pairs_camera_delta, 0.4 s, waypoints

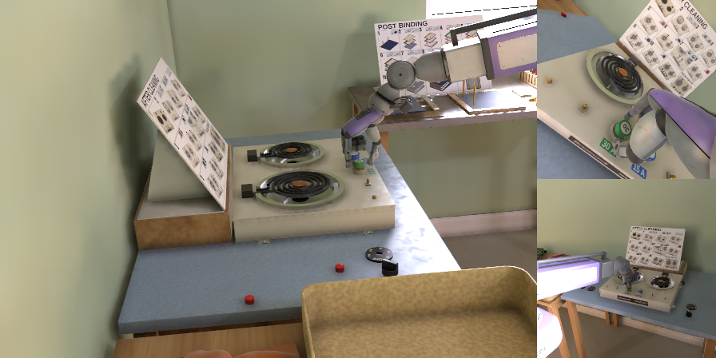R 223 -43 1519, 9 91 40, -99 12 -5, 19, tips 16 21 122, 15 75 123, 6 36 85, -8 31 76, -18 32 67. Base. Camera 662, -8 -92 -39

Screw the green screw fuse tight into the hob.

position x=+0 y=+0 z=+0 rotation rx=-5.1 ry=-50.4 rz=-20.9 grip=+1 thumb thumb_x=+0 thumb_y=+0 thumb_z=+0 index index_x=+0 index_y=-4 index_z=+0 middle middle_x=+0 middle_y=+0 middle_z=+1 ring ring_x=-1 ring_y=+1 ring_z=+2 little little_x=+0 little_y=+0 little_z=+2 | base forward=+0 left=+0 turn_left=+0.0
